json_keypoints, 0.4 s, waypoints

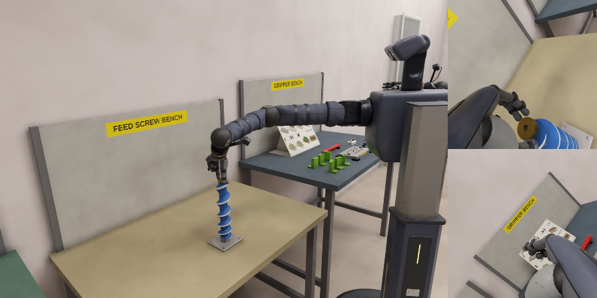R 438 -65 594, -1 100 -6, 100 1 5, 96, tips 15 -12 123, 21 106 124, 4 106 125, -13 107 122, -28 104 102. L -113 743 293, 1 -1 -100, -94 -34 0, 36, tips 16 -20 124, 24 -72 126, 6 -72 125, -10 -43 56, -22 -42 51. Camera -1236 564 731, 95 14 -27, 13 -99 -4
{"right": {"points": [438.2, -185.0, 600.5, 379.7, -65.7, 590.9, 495.5, -64.8, 596.6], "thumb": [14.9, -12.0, 123.1], "index": [21.1, 105.6, 124.2], "middle": [3.9, 106.3, 125.3], "ring": [-12.5, 106.7, 121.6], "little": [-28.1, 104.4, 102.2]}, "left": {"points": [-114.0, 744.2, 412.8, -139.7, 733.8, 292.6, -86.7, 753.1, 292.9], "thumb": [16.4, -20.4, 124.2], "index": [24.3, -71.9, 125.6], "middle": [6.3, -71.8, 125.4], "ring": [-10.2, -43.1, 55.8], "little": [-22.0, -42.1, 50.8]}}

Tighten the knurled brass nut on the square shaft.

{"right": {"points": [438.6, -185.6, 600.4, 380.0, -66.3, 590.9, 495.9, -65.3, 596.6]}, "left": {"points": [-113.8, 742.9, 412.7, -124.3, 715.5, 292.6, -102.2, 770.3, 292.7], "thumb": [15.4, -20.1, 124.2], "index": [24.3, -73.5, 125.6], "middle": [6.3, -73.4, 125.3], "ring": [-10.2, -40.6, 62.2], "little": [-21.3, -40.1, 56.8]}}
